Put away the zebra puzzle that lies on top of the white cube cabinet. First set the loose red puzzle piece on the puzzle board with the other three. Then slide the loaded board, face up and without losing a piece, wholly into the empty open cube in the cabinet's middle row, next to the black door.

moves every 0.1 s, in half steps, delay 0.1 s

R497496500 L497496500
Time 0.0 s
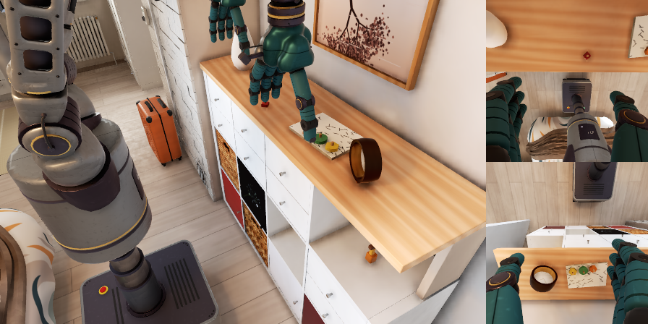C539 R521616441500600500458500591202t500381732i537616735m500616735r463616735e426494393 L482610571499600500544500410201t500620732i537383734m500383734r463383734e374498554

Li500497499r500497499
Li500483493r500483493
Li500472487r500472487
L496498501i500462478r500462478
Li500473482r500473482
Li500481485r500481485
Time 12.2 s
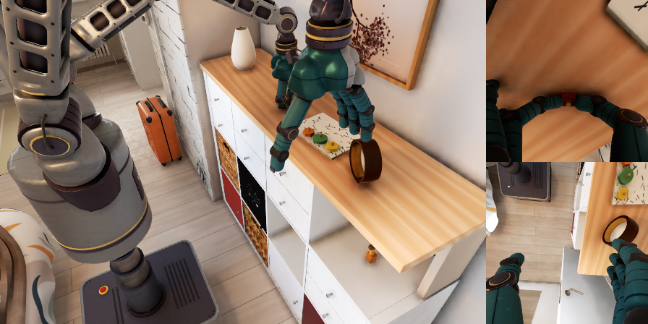C539 R537615402500600500586500551202t500381732i537616735m500616735r463616735e429496390 L536676562503600505462506408023t500530707i537347716m500478710r463348717e429547552

Li500511507m500504498r500509506
L497492502i500511507m500504498r500503502
L496486501i500508505r500504502
L497472500i500505503m500503499
L497460500i500501500r500501501
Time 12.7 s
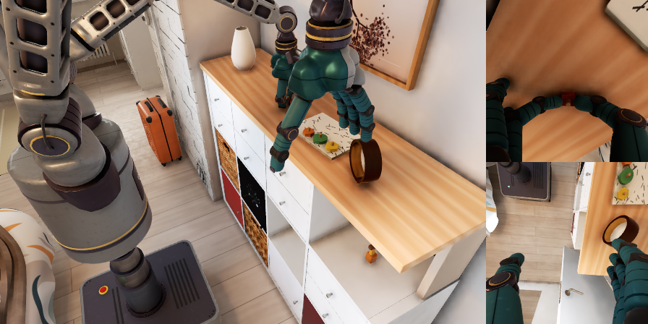C539 R537615402500600500586500551202t500381732i537616735m500616735r463616735e429496390 L536675561503600506462506408023t500530707i537362725m500478710r463357723e429546551

L504454489500506500500t500499500i500497499r500502501e503502498
L509458467500518500500i500496498r500501500
L519470444501530502500i500496498r500498498
L525484429501538502500t500498499i500497498r500498498
L531494419501540502500r500498499
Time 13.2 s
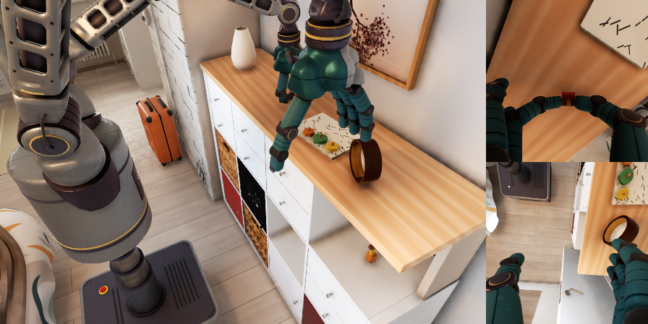C539 R537615402500600500586500551202t500381732i537616735m500616735r463616735e429496390 L539666554503600505449506414023t500530708i537359724m500478711r463357723e428543550

L529498421500540500500i500498498
L528498419500540500500i500498499r500499499
L527496422499542498500
L527496422499542498500
L527496425500540497500
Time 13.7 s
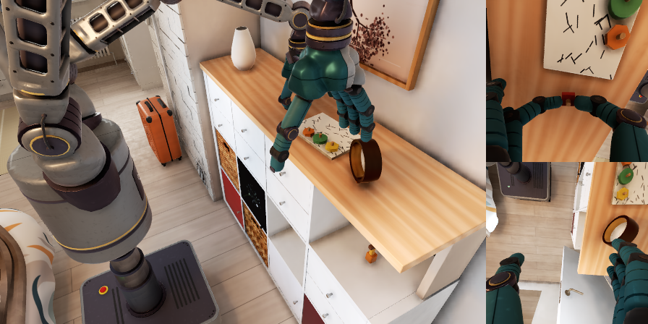C539 R537615402501600500586500551202t500381732i537616735m500616735r463616735e429496390 L547666533504600504421506439023t500530708i537355722m500478711r463356722e434548541

L527496425500538497500
L525496429500536497500
L520496441500530500500
L513496459500520500500
L507498477499510498500
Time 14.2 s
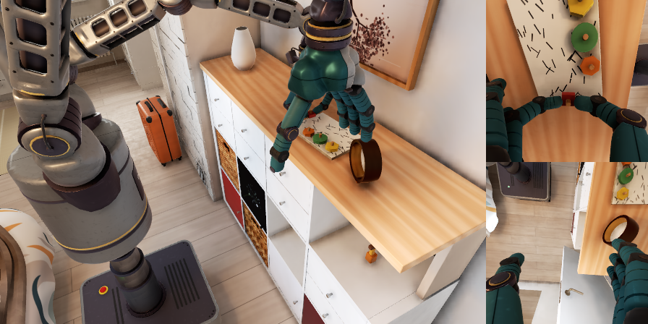C539 R537615402501600500586500551202t500381732i537616735m500616735r463616735e428496390 L554666516505600502406505467023t500530708i537355722m500478711r463356721e440554531

hold
hold
L495494504499500498500
hold
hold
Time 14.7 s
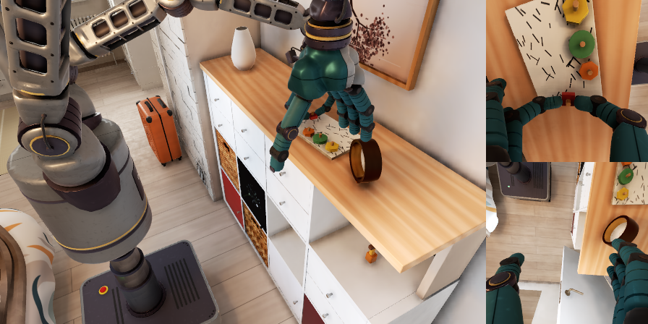C539 R537615402500600500586500551202t500381732i537616735m500616735r463616735e428496390 L555666514506600502405506470023t500530708i537355722m500478711r463356721e441556530

L497506500e507522499
L497516500e508526501
L496524501e510528500
L497522502e510526497
L497518502
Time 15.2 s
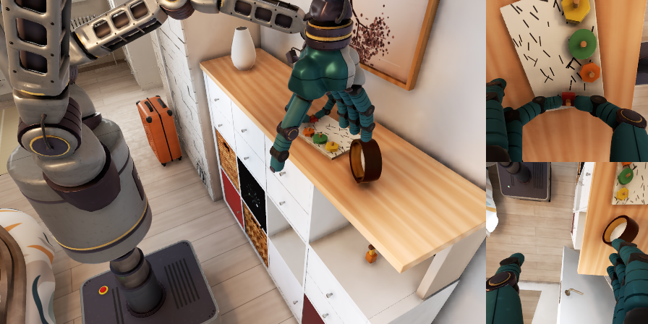C539 R537615402500600500586500551202t500381732i537616735m500616735r463616735e429496390 L555670514506600502405506470023t500530708i537355722m500478711r463356721e441558531

L496512501
hold
hold
hold
Lt500499500m500502500r500499500
